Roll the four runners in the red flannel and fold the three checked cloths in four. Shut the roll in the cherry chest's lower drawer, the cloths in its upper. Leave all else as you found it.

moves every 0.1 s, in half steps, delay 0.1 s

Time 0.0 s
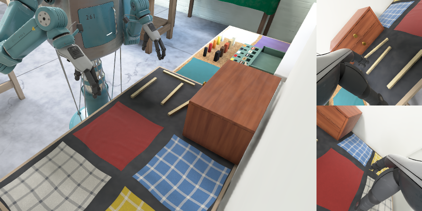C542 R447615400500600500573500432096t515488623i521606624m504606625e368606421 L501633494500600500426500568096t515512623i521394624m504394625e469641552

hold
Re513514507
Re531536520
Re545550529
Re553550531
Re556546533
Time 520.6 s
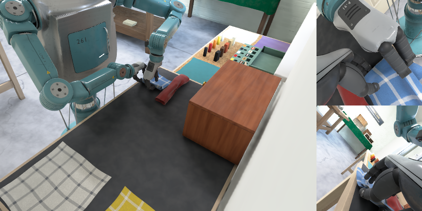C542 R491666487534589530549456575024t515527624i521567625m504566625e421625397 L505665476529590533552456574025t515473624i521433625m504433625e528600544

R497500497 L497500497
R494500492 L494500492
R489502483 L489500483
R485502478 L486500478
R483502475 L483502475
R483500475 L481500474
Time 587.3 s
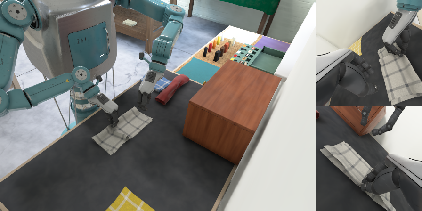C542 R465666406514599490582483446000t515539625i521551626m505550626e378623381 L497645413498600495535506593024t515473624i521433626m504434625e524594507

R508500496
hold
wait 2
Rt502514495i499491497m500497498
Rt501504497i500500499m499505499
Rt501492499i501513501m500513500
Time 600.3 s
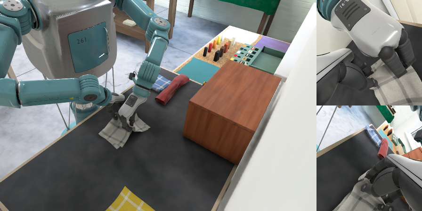C542 R470658408509599494559500581002t515537625i521557625m504551626e386599369 L482658395504600497559500580001t515464626i520448626m504448626e506600485

hold
hold
R498494499 L500494500
R498486499 L502488501
R498476499502500501500 L502476501501500498500
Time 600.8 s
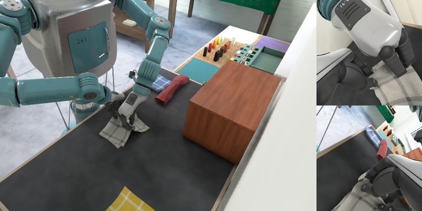C542 R469656408509599494559500581002t515537625i521557625m504551626e386599369 L482656395504600497559500581001t515464626i520448626m504448626e506600485

R498468499 L501468503
R497462501503500499500 L501462504503500497500
R498460506505498498500 L501462509e512468502
R499460515505498498500 L501458515505500498500
R502460524505500498500 L504458525506500496500
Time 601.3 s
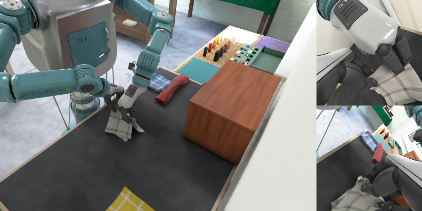C542 R469647409510599497559497581002t515537625i521557625m504551626e385596368 L483647397506600499559498580001t515464626i520448626m504448626e509594485

R506464536506500496500 L506464536506500496500
R509470546506500496500e517490500 L511472546506500496500
R516482557506498496500e529496502 L516482557506500496500
R521492567505498498500e539504503 L521492567505500498500
R523496572505500498500e546510508 L525498573505498498500
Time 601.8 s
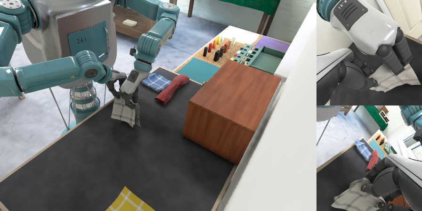C542 R472639421513599501558491581002t515537625i521557625m504551626e388593368 L485639409510599503559491580001t515464626i520448626m504448626e516587492

R523496574505500498500e547510510 L525500574505498498500
R521498573506500496500e548510513 L523498574507500498500
R521498573506500496500 L523498574507500498500
R523496574506500496500 L525498574506500496500
R523498574 L525498574506500496500
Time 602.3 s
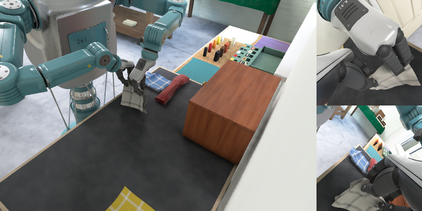C542 R478638440516599506558486580002t515537625i521557625m504551626e401596371 L492638428512599508558486580001t515464626i520448626m504448626e525586508

R521498571503498497500 L523500572505500498500
R520500569506498496500 L522500569505500498500e516490563
R519502566506500496500 L523502567505500498500e513488560
R520502564505500498500 L522504565505500498500
R520504564505500498500 L522506565507500498500
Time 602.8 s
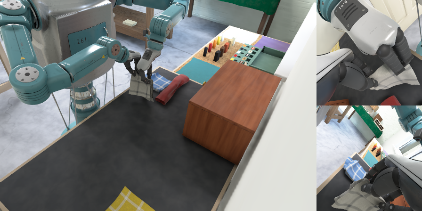C542 R484638459519598510557481580002t515537625i521557625m504551626e416600378 L498638447515598511557482580001t515464626i520448626m504448626e530584525

R518504562504500495500 L520506562506500496500
R517504559504500495500 L519506560506500496500
R516504557 L518504557505500498500
R514504545503500499500 L516504546
R509502529503500499500 L511502529503500499500
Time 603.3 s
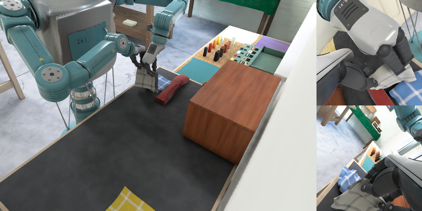C542 R489639475521597513556477580002t515537625i521557625m504551626e427605388 L503639463518597515557477579001t515464626i520448626m504448626e531583540

R504500512 L506502513
hold
hold
L500500500
hold
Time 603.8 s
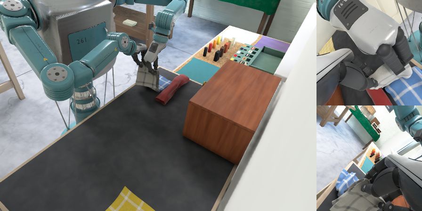C542 R490639478522597514556476580002t515537625i521557625m504551626e429607390 L504640466518597516556476579001t515464626i520448626m504448626e531583544

hold
hold
hold
hold
hold
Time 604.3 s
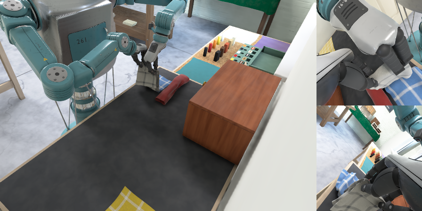C542 R490639477522597514556476580002t515537625i521557625m504551626e429607390 L504639466518597516556476579001t515464626i520448626m504448626e531583544

hold
hold
hold
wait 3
R496504499503498497500 L497504497503500499500
R493508495506498496500 L494508494506500496500
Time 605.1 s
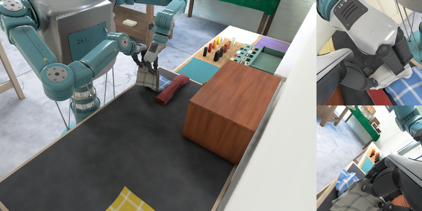C542 R490639477522597514556476580002t515537625i521557625m504551626e429607390 L504640466518597517556476579001t515464626i520448626m504448626e531583544

R487514489511500493500 L489512490509500493500
R482518485513500492500 L485516488512500489500
R479518482514498490500 L483518483514498490500
R478518479512498491500 L480518478512498491500e497492442
R477518475509498493500 L479518476509500493500e495496443
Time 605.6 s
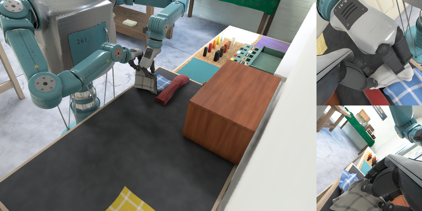C542 R486643474529593524552464577002t515538625i521557625m504551626e420612386 L500643463525593526554464576001t515464626i520448626m504448626e531583534

R476518472508498494500 L478518473508500494500
R476520470508500496500 L476520470506500496500
R478522471505500498500 L479520469504500495500
R478522471503500497500 L479522469503500497500
R478522471503500497500 L479522469503500497500
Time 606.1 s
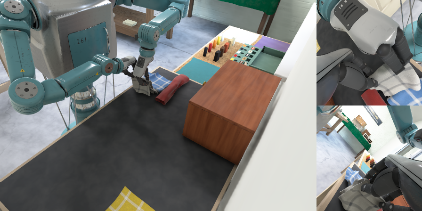C542 R480648467533590530550457575002t515538625i521557625m504551626e407614380 L495648456530590532552457574001t515464626i520448626m504449626e529584520

R478524471 L478522471
R478524471503500499500 L480524472503500499500
R481526474e478478484 L483526475
R483526475e486478486 L483526475
R483526477e487482489 L483526475
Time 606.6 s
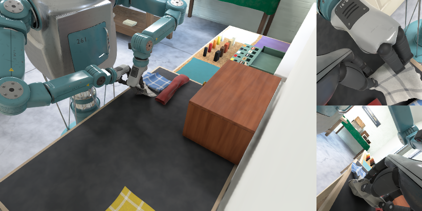C542 R475654460535588532549454574002t515538625i521557625m504551626e399611376 L489655448531589534551454573001t515464626i520448626m504449626e525588509

R483526477e487484489 L485526478
R485524478e491482490 L486524478
R486524480e494480492 L486522480
R486522480e492488493 L486520480
R486522480e484500497 L486520480
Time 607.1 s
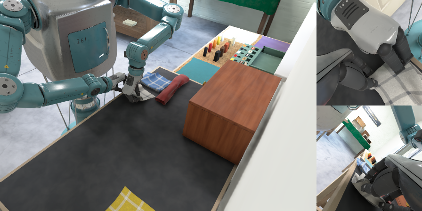C542 R471661454534588532549454574002t515538625i521557625m504551626e396606373 L485661443531589534551454573001t515464626i520448626m504449626e522592502

R487520483 L488520481
R488516485499500502500 L489518483498500499500
R488516485 L490516486497500501500
R489514488499498502500 L492512487497500501500
R493510491497498501500 L493510489
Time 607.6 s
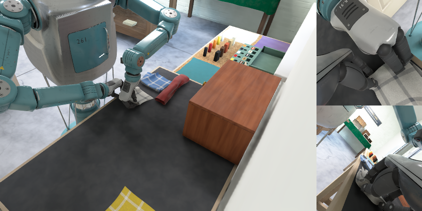C542 R468666449534589531550455574002t515538625i521557625m504551626e391607373 L482666438530589534551455573001t515464626i520448626m504449626e518595498

R496506494497500501500 L496506494497500501500
R497504497
hold
hold
hold
Rt501513496i500496499m500494497 L502500501t502483494i500510496m501504497
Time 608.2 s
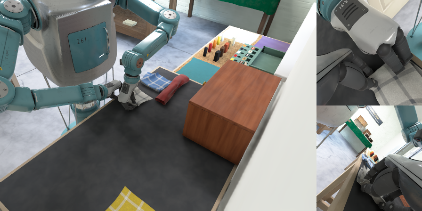C542 R467667448533589530550456575002t515538625i521557625m504551626e389608373 L481667437529590532551456574001t515465626i520448626m504449626e518597497

R500500500t500504498i500501500m500502499 L504498501t501493497i501500499m500496499
Rt500493499i500506500m500512499 L503496503t500504498i501489500m500488499
R502498501t500490500i500508501m500515500 L503496503t500509499i500486500m500487500
Rt500488501i500507501m500512500 L503496503t500511500i500486499m500489500
R502498501t500494501m500505500 L501496503t500506500i500494499m500495500
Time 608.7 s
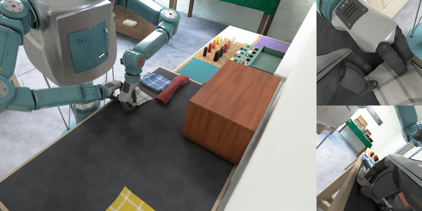C542 R467667448533589530550456575018t515531624i521564625m504564626e389608373 L482666438530590532551456574018t515469624i521437626m504436625e518596498

Rt500495501i500501500 L501496503
R499500502 L503496503i500501500
L502496505
R502500501t500495500
R500500500 L501498503
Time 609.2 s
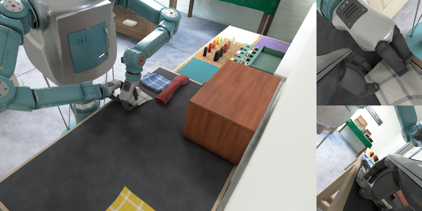C542 R467666449533589530550456575023t515528624i521566626m504567626e390607373 L482665439530590532551456574024t515473624i521434625m504433625e519595499

R500500500
hold
hold
R496500494 L496500492
R491500488 L490500486
R485500478t500498501 L483500477
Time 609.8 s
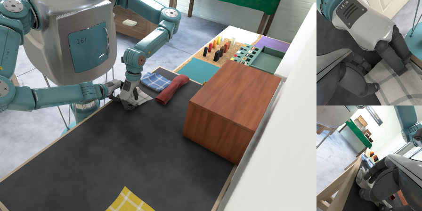C542 R467666448533589530550456575025t515526624i521566626m504567626e389607372 L482665438529590532551456574024t515473624i521434625m504433625e519595499

R481500470t500499501 L478500471
R478498467498502499500 L478498467e478494467
R478492467 L480492467497500501500
R480482465497504503500t500501500 L485478471492500504500
R485474465494508506500e484452484 L489468477489498507500
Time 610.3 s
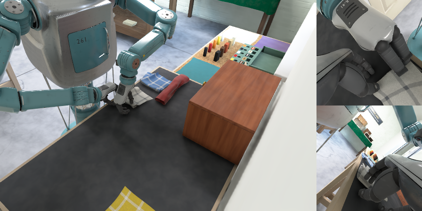C542 R462665441533590529550457575026t515525625i521566626m504567626e379607372 L477664431529590532551457574024t515473624i521434625m504433625e514595491

R492468463491512507500e492440480 L500462483488492509500
R501468456488516509500e491446484 L508460488487486508500
R510472446488522509500e489456490 L521462495487480508500
R519476439490528509500 L532464501485474507500
R523478434490530509500 L538468505485470507500
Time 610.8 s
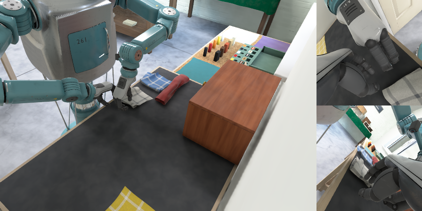C542 R461658429530594517562467571025t515526625i521566626m504567626e375595368 L478655426520595524546469583024t515473624i521434625m504433625e517592495

R527480431491530507500 L540468506485468507500
R527480429491532507500 L540470506487468508500
R528482427491530507500 L540472508487468506500
R528486421491526507500 L541478510488468504500
R526490416493524508500 L543484511488470504500
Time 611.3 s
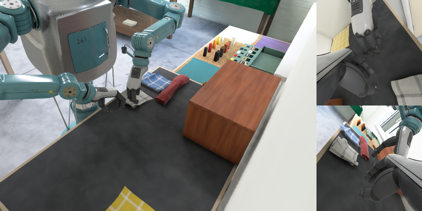C542 R467653410526597502582477553025t515526625i521566626m504567626e372591368 L488647427508599515522483596024t515473624i521434625m504433625e524591507

R526492409495520509500 L543492511490470503500
R525494405495518507500 L542494513493470502500
R525494405495518507500 L543494515493470502500
R525494405495518507500e520486497 L543496515491470501500e509498535
R525494405495516507500e527486497 L544496513491470501500
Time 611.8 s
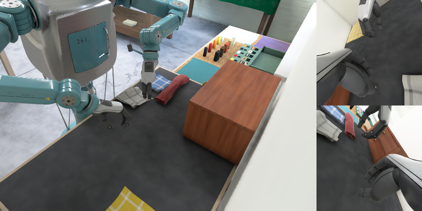C542 R473651385518598493592486537025t515526625i521566626m504567626e375588367 L499644430502600508494493600024t515473624i521434625m504433625e528592517

R526496403494516506500 L544496513493470502500
R523500404495516507500 L540496512494472500500
R522500408495514507500 L538498511494474500500
R518504413496512505500 L533502509496476501500
R515510414496508505500 L528504506498476499500
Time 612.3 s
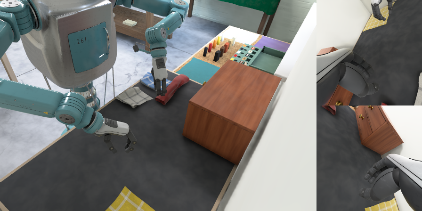C542 R479650360510599488597493524025t515526625i521566626m504567626e383587367 L510643434500600501468499595024t515473624i521434625m504433625e529592525

R515514416496506505500 L524506504500478500500
R514516418496506505500 L522506504500480500500
R513514420496506505500 L524508504500480500500
R511514426496506505500 L520506503500482500500
R507512443 L516506503501486498500
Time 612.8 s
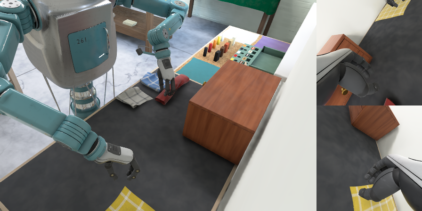C542 R483653337505599485598498519025t515526625i521566626m504567626e395591369 L517644435500600500450500586024t515473624i521434625m504433625e529594526

R505506462497502501500 L510504501501492498500
R503504480 L504502501500496500500
hold
hold
hold
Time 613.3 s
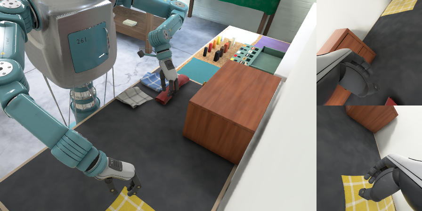C542 R484655329503599484599500517025t515526625i521566626m504567626e404593371 L519645435500600500443500582024t515473624i521434625m504433625e529595526

hold
hold
R501502498498502499500t500496500i500505500m500505500
R501506496498506499500t500490500i500510500m500510500
R504510495496510501500t500485500i500515500m500515500
R506514494494512500500t500486500i500514500m500514500
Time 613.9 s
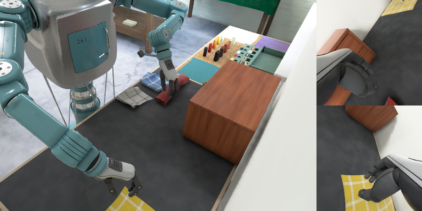C542 R484655328503598483599500515034t515522625i521571626m504571626e404593371 L519645435500600500444500583024t515473624i521434625m504433625e529595526

R507516492494512500500
R507518492496514501500
R507518492494514500500e508498503
R505518491494512500500e506498502
R504516495496508499500e506502502 L500500500
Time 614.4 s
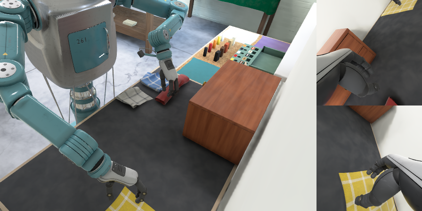C542 R486660326500597477600501503061t515509625i521585626m504585626e405594372 L519645435500600500443500583024t515473624i521434625m504433625e529595526

R503516497498504499500
R503514497
R501514498
R501514498
R501514498
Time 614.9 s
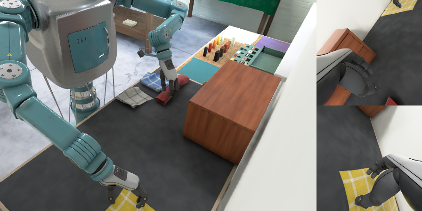C542 R487664325499597475600500499061t515508625i521585626m504585626e407596373 L519645435500600500444500583024t515473624i521434625m504433625e529595526

R502514501
R501514498
R501510498
R501506498
R502504501
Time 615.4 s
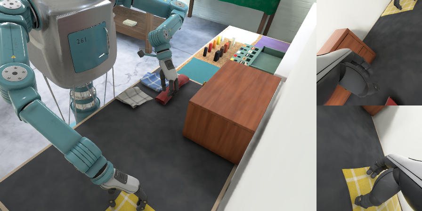C542 R487667324499597475600500499061t515508625i521585626m504585626e409598374 L519645435500600500444500583024t515473624i521434625m504433625e529595526

hold
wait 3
R500502500
R500504500
hold
hold
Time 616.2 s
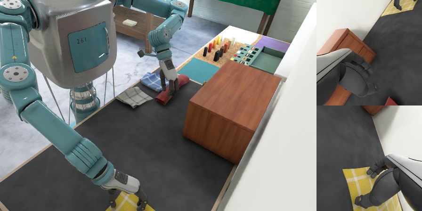C542 R487668324500597475600500499061t515508625i521585626m504585626e409598375 L519645435500600500444500583024t515473624i521434625m504433625e529595526

hold
Ri500501500
R497504501501500498500
R499504504503500497500
R499504508504500495500i500502499
R500504519504498495500
R498504529505498498500t502500500i501500500
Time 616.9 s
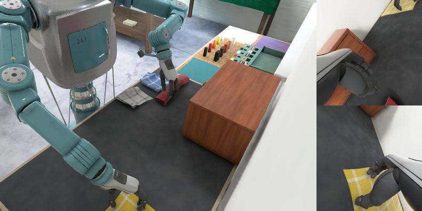C542 R487668325502597477600497499062t513508625i521586625m504585626e408599374 L519645435500600500444500583024t515473624i521434625m504433625e529595526

R497504539507500498500t503500500i500499501
R497502545t504500500
R497502550506500500500t505500500
R497502550508500501500
R498502548508500501500t504501500
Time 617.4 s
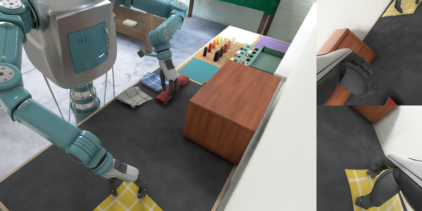C542 R487668335504598481600496500062t513508624i521585626m504585626e401597371 L519645435500600500444500583024t515473624i521434625m504433625e529595526

R497502550506500500500t504501500
R497500550504500499500
R498500552504500499500
R498500554t501500500
R497500556
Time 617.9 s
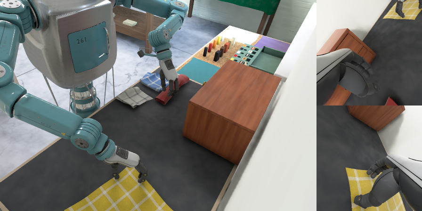C542 R486668348503599486600497500061t517509624i521585626m504585626e396594369 L519645435500600500444500583024t515473624i521434625m504433625e529595526

R497500556
R498498554503500499500t499500500
R498498554
R498500554502500501500
R498504554t499499500
